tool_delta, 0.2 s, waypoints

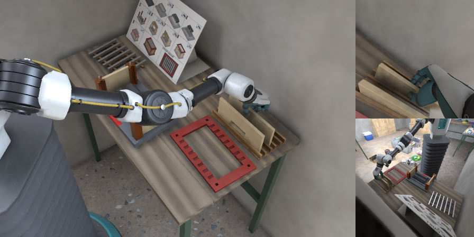R 270 973 877, 0 100 0, 81 0 59, 16, tips 15 31 124, 24 63 125, 7 62 125, -10 40 66, -21 39 60. Base. Camera 1071, 0 76 65, 100 0 0

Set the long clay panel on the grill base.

R499500500500499499493t500504500i500496500m500495500r500500500l500500500 B500500500
